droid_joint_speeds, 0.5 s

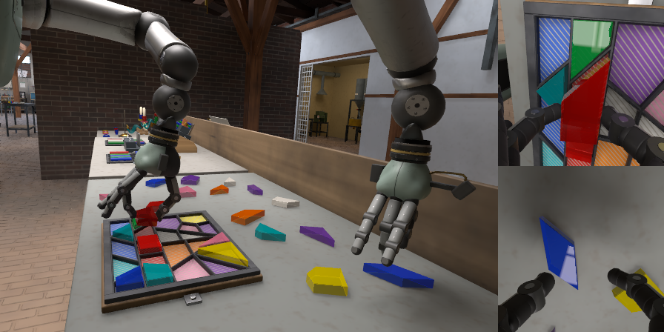R joints 90 26 -115 53 -71 15 -75, 653 -307 74, -4 -1 -100, -97 -23 4, 52, tips 0 -36 145, 23 102 129, 0 34 147, -23 102 129. L joints 89 17 -113 116 -69 2 -1, 329 53 64, -22 2 -97, 97 -13 -22, 33, tips 0 26 145, 23 -85 143, 0 -24 146, -23 -77 145. Torso joints 854. Base. Camera 155 -595 298, 54 82 -19, 84 -54 5

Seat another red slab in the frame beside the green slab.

[-0.11, -0.26, -0.13, -0.49, 0.04, 0.20, -0.17, 0.58, 0.000, 0.000, 0.000, 0.000, 0.000, 0.000, 0.000, 0.000, 0.000, 0.000, 0.000, 0.000, -0.08, -0.07, -0.06, -0.10, 0.01, -0.07, -0.03, 0.86, 0.000, 0.004, 0.001, 0.000, 0.000, 0.000, 0.000, -0.004, 0.001, 0.000, 0.000, 0.000, 0.000, 0.000, 0.000, 0.000]
